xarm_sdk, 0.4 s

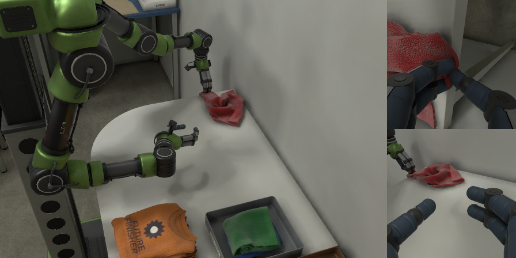R 395 -29 161, 79 57 -24, 59 -81 0, 35, tips 0 -27 145, 12 25 147, -12 25 147. L 610 385 14, 1 -60 -80, 0 80 -60, 0, tips 0 4 145, 12 -5 146, -12 -5 147. Base. Camera 62 -1128 1152, 23 72 -65, 95 -30 0
right.set_servo_cartesian([394.7, -29.2, 160.6, 179.8, -76.1, 36.2])
right.set_gripper_position(237)
right.move_thumb(0.0, -26.8, 145.3)
right.move_index(11.5, 25.5, 146.5)
right.move_middle(-11.5, 25.4, 146.6)
left.set_servo_cartesian([610.3, 384.8, 14.3, -143.1, 0.6, -179.5])
left.set_gripper_position(0)
left.move_thumb(0.0, 3.8, 145.1)
left.move_index(11.5, -4.8, 146.1)
left.move_middle(-11.5, -4.9, 146.5)
base.move(0.0, 0.0, 0.0)

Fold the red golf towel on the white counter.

right.set_servo_cartesian([394.8, -29.1, 160.5, 179.9, -76.1, 36.0])
right.move_thumb(0.0, -26.7, 145.3)
right.move_index(11.5, 25.9, 146.6)
right.move_middle(-11.5, 25.2, 146.6)
left.set_servo_cartesian([610.2, 379.9, 27.6, -142.5, 0.7, -178.4])
left.move_thumb(0.0, -27.2, 124.0)
left.move_index(11.5, 19.9, 132.4)
left.move_middle(-11.5, 20.1, 131.2)
base.move(0.0, -0.1, 0.0)
